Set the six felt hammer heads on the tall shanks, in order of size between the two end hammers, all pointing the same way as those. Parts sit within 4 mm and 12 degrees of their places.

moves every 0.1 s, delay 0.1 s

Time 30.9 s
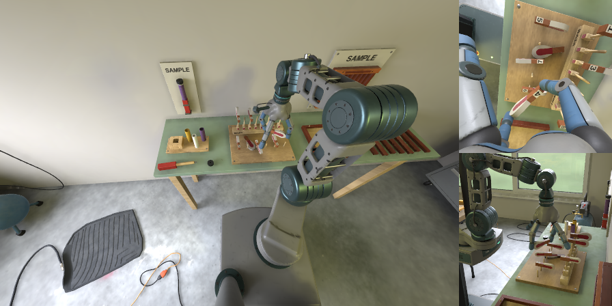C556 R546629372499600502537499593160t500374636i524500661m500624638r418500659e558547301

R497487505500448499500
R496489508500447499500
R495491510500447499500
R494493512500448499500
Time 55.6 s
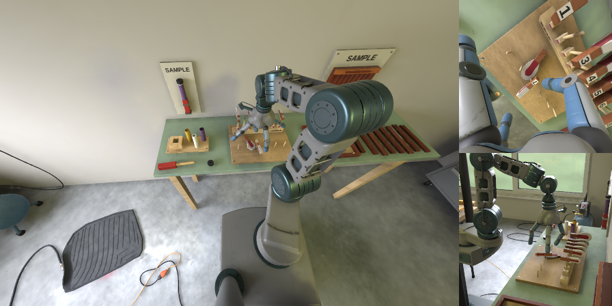C556 R534641370505600505596494527160t500374636i530500658m500624638r413500658e551547303

R500529500
R500521500
R500512499
hold
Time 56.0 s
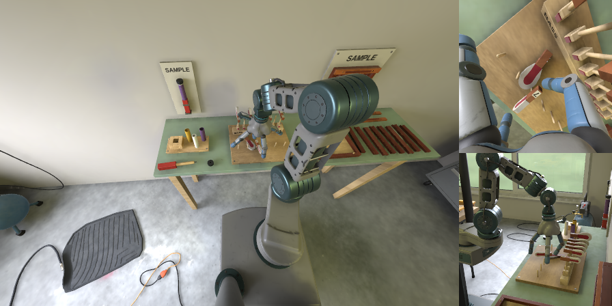C556 R534652370505600505596494528160t500374636i530500658m500624638r413500658e548548309

hold
hold
Ri494500501r509500502
Rr516500504
Ri494500501r515500503
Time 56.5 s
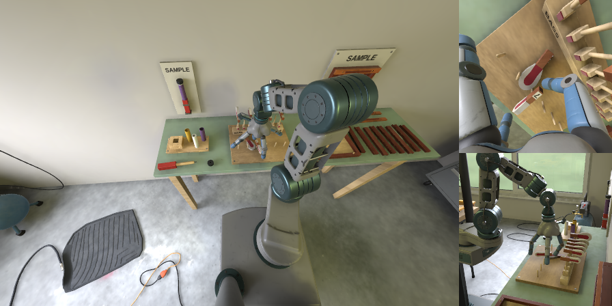C556 R533652370504600505596494528160t500374636i529500658m500624638r415500658e548548309

Ri492500500r511500502
Ri491500499r508500501
Ri490500498r510500501
Ri488500496
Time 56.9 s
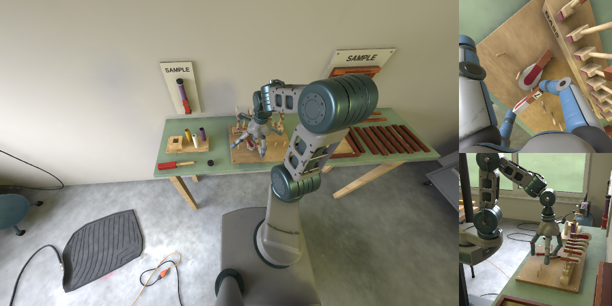C556 R534652370504600505596494528160t500374636i523500660m500624638r426500661e548548309

Rr511500501
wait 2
R501495500
R500487500
R500475500
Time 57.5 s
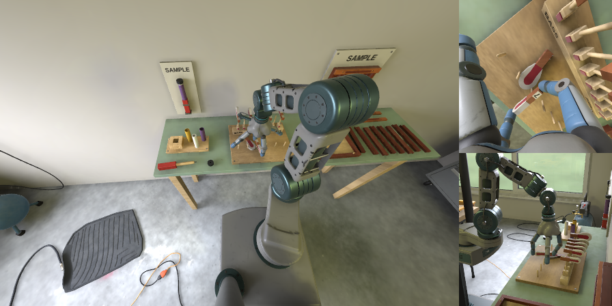C556 R534650370504600505596494528160t500374636i522500660m500624638r426500661e549547308

R500466501500498500500
R501464501500485500500e510499487
R500467500499470500500e513499489
R500472500498457500500
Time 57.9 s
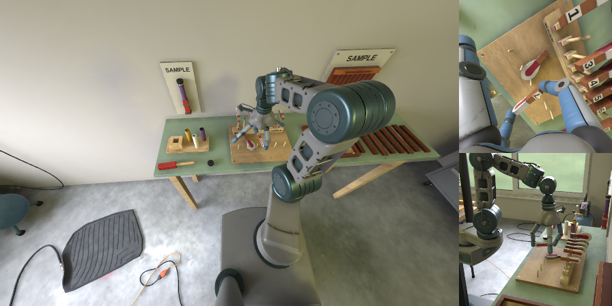C556 R534638371504600506591494541160t500374636i521500660m500624638r426500661e551547303

R500476500498449500500
R501478502499446500500
R504479503499446499500
R506481506499446499500
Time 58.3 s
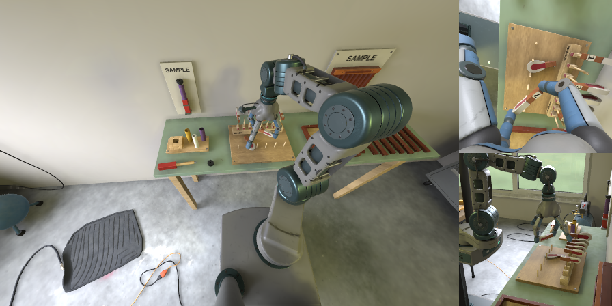C556 R534626371499600505531495595160t500374636i521500660m500624638r426500661e557547301

R509485510498445499500
R513490513498445499500
R514494515499446498500
R515497516500446498500
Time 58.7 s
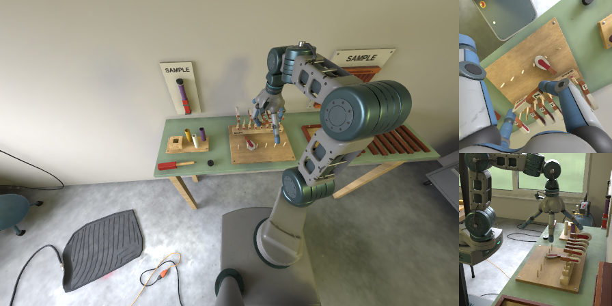C556 R539621376498600501453498588160t500374636i521500660m500624638r426500661e559548306

R515499516500446499500
R515501516500446499500
R516501516501447498500
R517500518501452498500
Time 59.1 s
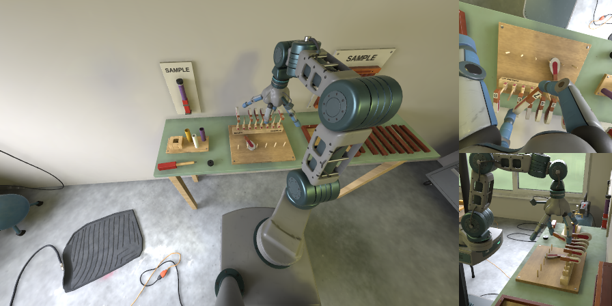C556 R544621382498600500408499539160t500374636i521500660m500624638r426500661e560549311

R520500521501460499500
R527503527501476499500
R530506530
R522514522
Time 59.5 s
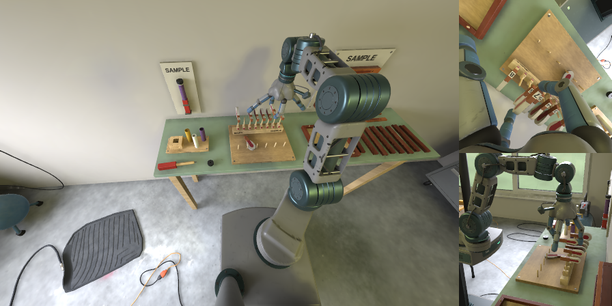C556 R554622392500600500400500492160t500374636i521500660m500624638r426500661e562552319

R511521511
R503518503
R500510500
R500505500
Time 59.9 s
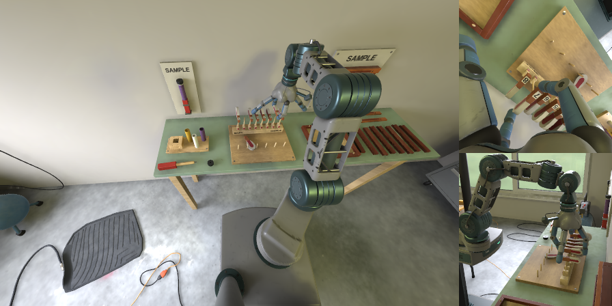C556 R558629396500600500400500492160t500374636i521500660m500624638r426500661e563554325

R500502500
R500501500
hold
hold
R499502500
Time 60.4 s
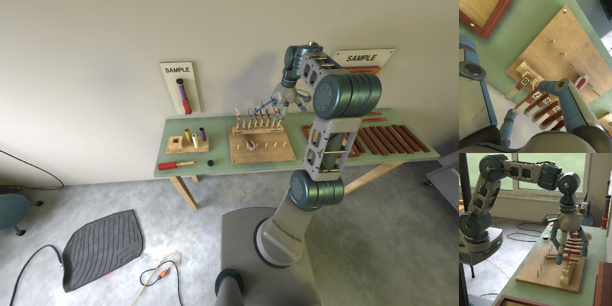C556 R559630396500600501400500492160t500374636i521500660m500624638r426500661e563554325

R499503501
R499504501
R500504500
R500504499
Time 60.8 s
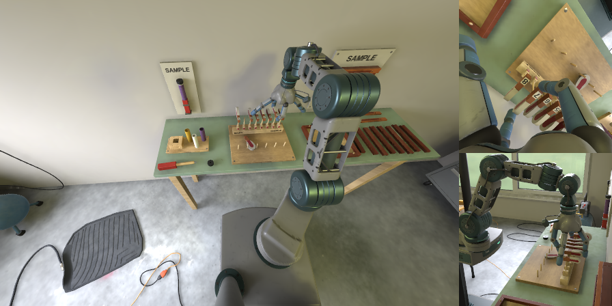C556 R558631397500600501400500492160t500374636i521500660m500624638r426500661e563555325

R500504500
hold
hold
hold
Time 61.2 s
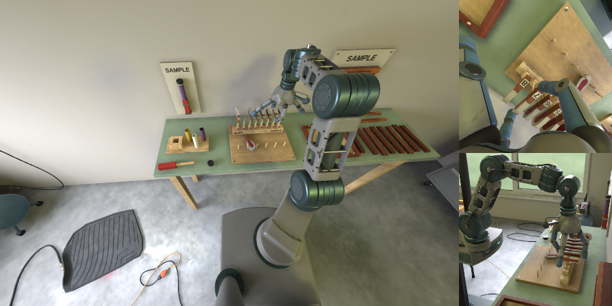C556 R558633397500600501400500492160t500374636i521500660m500624638r426500661e563555325

R500502500
R500505500
hold
hold
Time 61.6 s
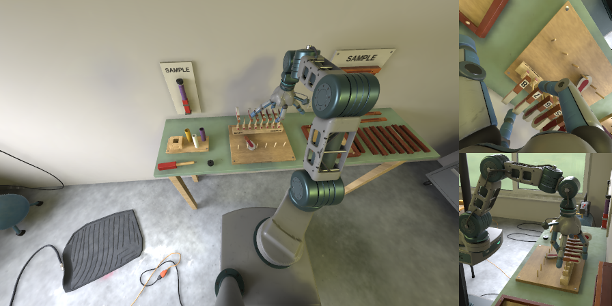C556 R558634397500600501400500492160t500374636i521500660m500624638r426500661e563555325

hold
Ri506500499r499500501
Rr501500502
Ri506500499r503500502
Ri508500500r503500502
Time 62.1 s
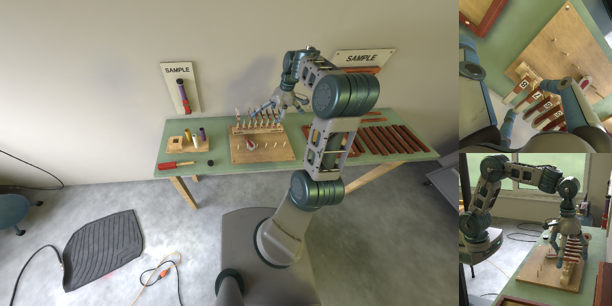C556 R558634397500600501400500492160t500374636i526500659m500624638r425500662e563555325

Ri511500501r499500501
Ri508500502r496500500
Rr491500498
Ri502500500r488500497
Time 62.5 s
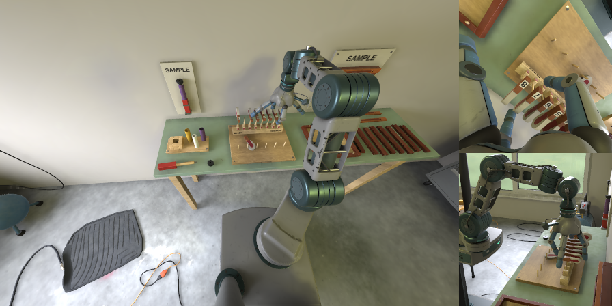C556 R558634397500600501400500492160t500374636i535500660m500624638r423500662e563555325

Ri502500498r489500496
Ri503500498
Ri502500498r497500498
hold
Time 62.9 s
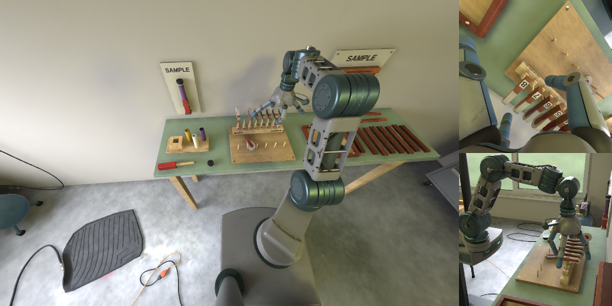C556 R558634397500600501400500492160t500374636i538500659m500624638r411500659e563555325

hold
R500490500
R499480498
R492474489
R483475477500499500500e500492478
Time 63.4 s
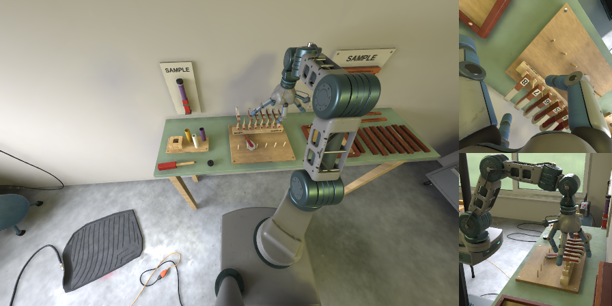C556 R558628396500600501400500492160t500374636i538500658m500624638r411500658e563553323

R473484465500495500500
R468493458499491501500
R465499455499487501500
R464502456499484500500
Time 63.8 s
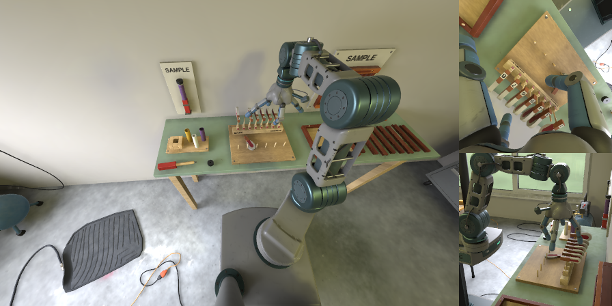C556 R548623384500600501401500486160t500374636i538500658m500624638r411500658e563550312

R464511459499482500500
R465522467498483500500
R472535483498489500500
R481543497499495501500
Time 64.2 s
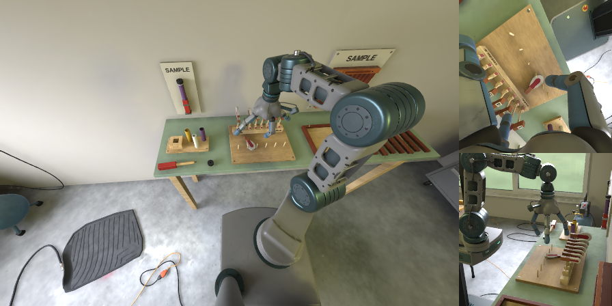C556 R532629366500600500408500461160t500374636i539500658m500624638r411500658e562548303

R490543504
R497536505
R500525505
R500515504
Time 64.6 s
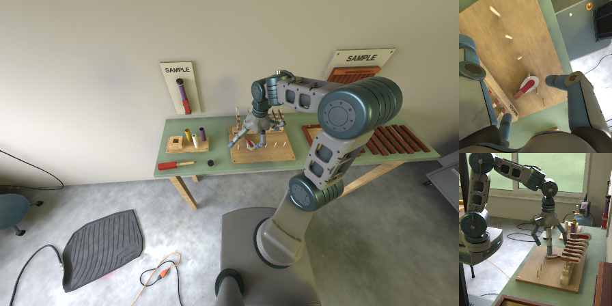C556 R529646367500600499409499459160t500374636i539500658m500624638r411500658e558549310

R500507502
hold
hold
hold
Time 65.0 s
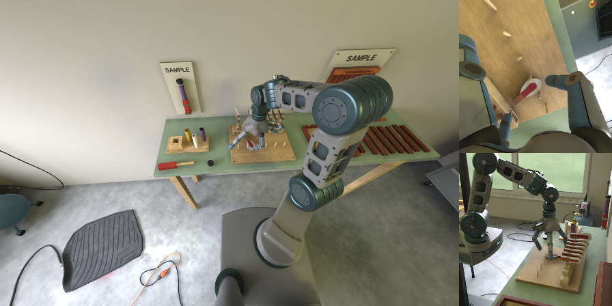C556 R528648368499600500409499459160t500374636i539500658m500624638r411500658e557550311

R500507500
R499514501500500499500
R499517502
R499516502
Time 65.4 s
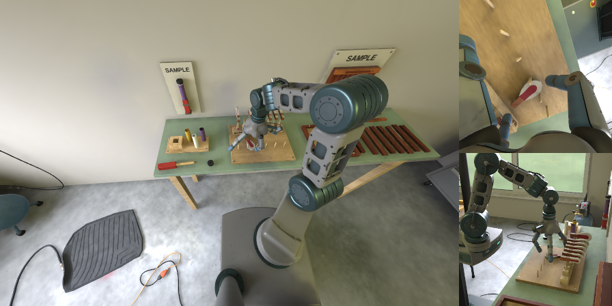C556 R528652368500600499409500459160t500374636i539500658m500624638r411500658e557550312

R501514502
R500511502
R500508501
R500505500
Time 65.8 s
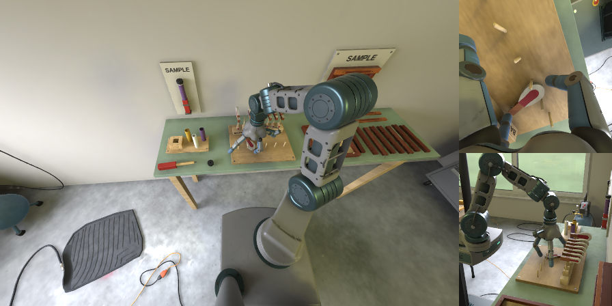C556 R528658369500600499409500459160t500374636i539500658m500624638r411500658e555551316

hold
R500502500i501500500
Ri502500500
Ri503500500
Ri503500500
Ri504500501
hold
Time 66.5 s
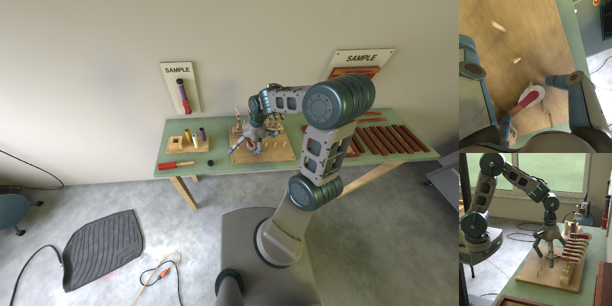C556 R528658369500600499409500459160t500374636i539500657m500624638r411500658e554552316

Ri493500501r500500499
Ri494500502
Rr501500499
Rr503500500
Rr504500500
Rr505500500
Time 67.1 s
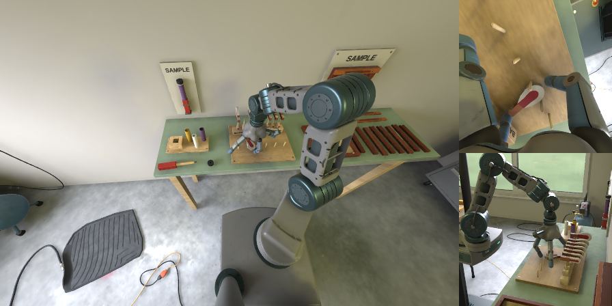C556 R528658369501600499409500459160t500374636i537500659m500624638r413500657e554552316

Rr505500500
Rr505500500
Rr506500500
Rr505500500
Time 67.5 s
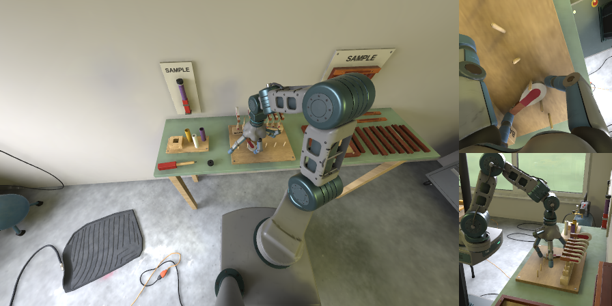C556 R528658369501600499409500459160t500374636i536500659m500624638r418500657e554552317

hold
Rr505500501
Rr506500501
Rr508500501
Rr508500501
Rr509500501
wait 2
R500500502
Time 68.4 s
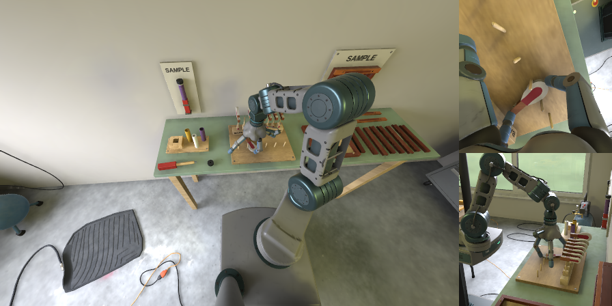C556 R528658369501600499409500459160t500374636i537500659m500624638r424500657e554552317

R499496503r507500501
R499489503r506500501
R499481502r504500501
R500475501i494500500r503500501
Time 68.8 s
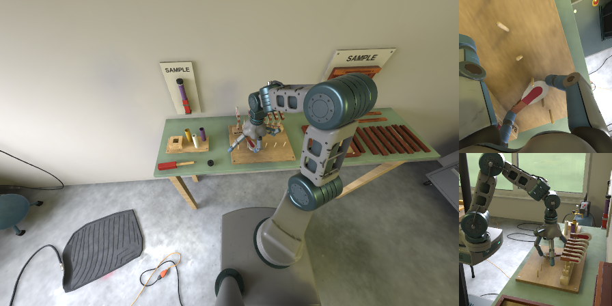C556 R528654370500600500409500459160t500374636i538500660m500624638r424500658e555551315

R501474499500503500500r502500501
R503478495500513500500r502500501
R504485491500525500500i495500500
R506493487499533500500
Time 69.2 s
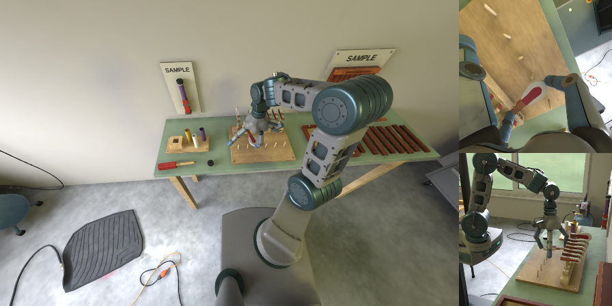C556 R529645368500600500404500471160t500374636i537500661m500624638r422500658e557549310

R508498485499536500500
R509500485499536500500
R509500485499537500500
R509500485499537500500
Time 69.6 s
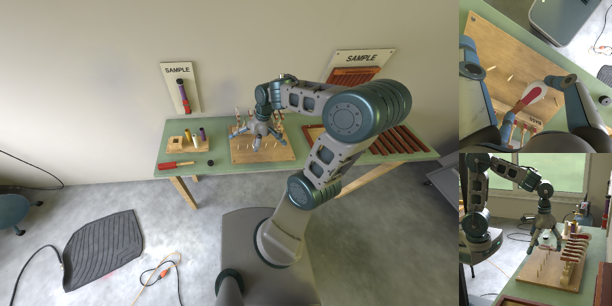C556 R532644362500600499402500522160t500374636i536500661m500624638r422500658e560548305

R508500485499537500500
R508501485499536500500
R508504485499535501500e509500489
R506510489499531501500
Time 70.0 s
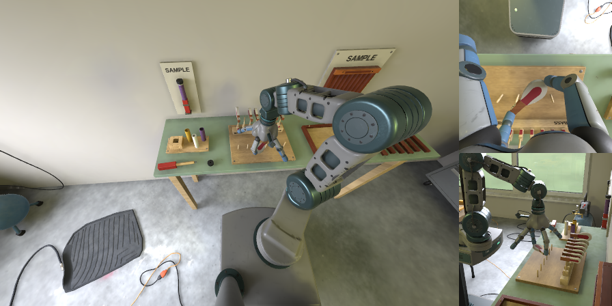C556 R535644356499600499428500569160t500374636i536500661m500624638r422500658e562547298

R505516493499524500500
R502520497500514500500
R501520499
R501515499
